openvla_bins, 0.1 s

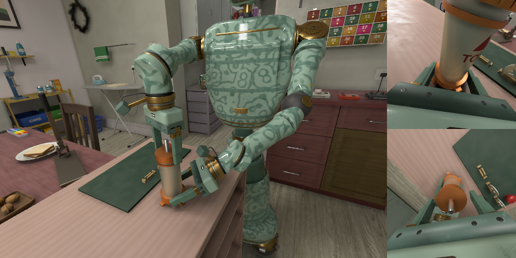R -67 59 463, 6 92 38, -62 -27 74, 84. L -56 179 514, -87 49 4, -17 -37 91, 71. Base. Camera 379, -6 -92 -38

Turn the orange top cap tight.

128 128 128 125 88 111 196 128 128 128 128 128 128 142 128 128 128
